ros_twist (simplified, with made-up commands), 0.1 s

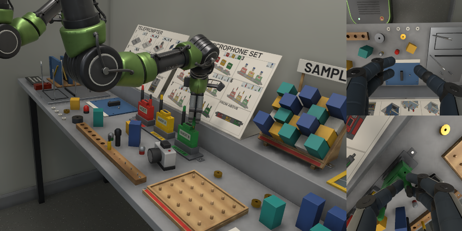R 541 -154 135, -5 -5 -100, -66 -75 7, 0, tips 0 -8 145, 12 11 146, -12 8 146. L 329 398 272, 0 0 -100, 11 99 -1, 31, tips 0 25 145, 12 -23 147, -12 -24 146. Base. Camera -110 -848 501, 59 73 -36, 79 -60 8

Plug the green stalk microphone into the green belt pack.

right_twist: {linear: {x: 0.000, y: 0.000, z: 0.000}, angular: {x: 0.00, y: 0.00, z: 0.00}}
right_gripper: {position: 0.000}
right_thumb: {thumb_x: 0.000, thumb_y: 0.000, thumb_z: 0.000}
right_index: {index_x: 0.000, index_y: 0.000, index_z: 0.000}
right_middle: {middle_x: 0.000, middle_y: 0.000, middle_z: 0.000}
left_twist: {linear: {x: 0.000, y: 0.000, z: 0.000}, angular: {x: 0.00, y: 0.00, z: 0.00}}
left_gripper: {position: 0.031}
left_thumb: {thumb_x: 0.000, thumb_y: 0.000, thumb_z: 0.000}
left_index: {index_x: 0.000, index_y: 0.000, index_z: 0.000}
left_middle: {middle_x: 0.000, middle_y: 0.000, middle_z: 0.000}
cmd_vel: {linear: {x: 0.000, y: 0.000}, angular: {z: 0.00}}
